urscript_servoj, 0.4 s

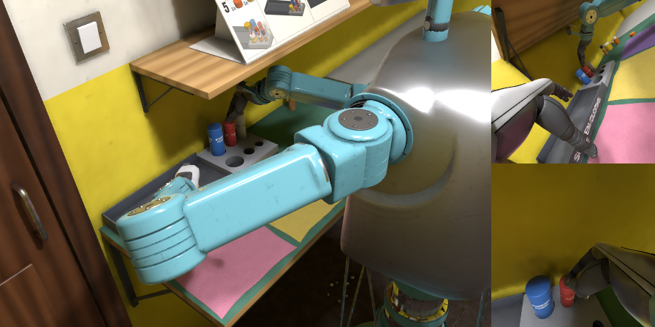R joints 44 8 -41 86 -3 -71 93, 632 -58 120, 39 46 -80, 78 -63 1, 0, tips 16 40 122, 17 48 124, 6 44 65. L joints 98 74 -125 117 15 -3 61, 458 244 118, 27 -26 -93, -68 63 -37, 96, tips 15 12 123, 21 -106 124, 4 -106 125. Torso joints 337. Base. Camera -217 738 813, 57 -57 -60, -75 -66 -9
servoj([0.7707, 0.1386, -0.7122, 1.4991, -0.0501, -1.2476, 1.6292]) # right
rq_move(255) # right
set_thumb([0.016, 0.040, 0.122]) # right
set_index([0.017, 0.048, 0.124]) # right
set_middle([0.006, 0.044, 0.065]) # right
servoj([1.7023, 1.2998, -2.1755, 2.0374, 0.2639, -0.0567, 1.0590]) # left
rq_move(0) # left
set_thumb([0.015, 0.012, 0.123]) # left
set_index([0.021, -0.106, 0.124]) # left
set_middle([0.004, -0.106, 0.125]) # left
set_torso([0.337])
set_base([0.000, 0.000, 0.0000])

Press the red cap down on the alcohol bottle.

servoj([0.7619, 0.1345, -0.7179, 1.4646, -0.0550, -1.2248, 1.6329]) # right
set_thumb([0.015, 0.040, 0.124]) # right
set_index([0.017, 0.052, 0.125]) # right
set_middle([0.006, 0.043, 0.074]) # right
servoj([1.7085, 1.2935, -2.1811, 2.0314, 0.2679, -0.0547, 1.0606]) # left
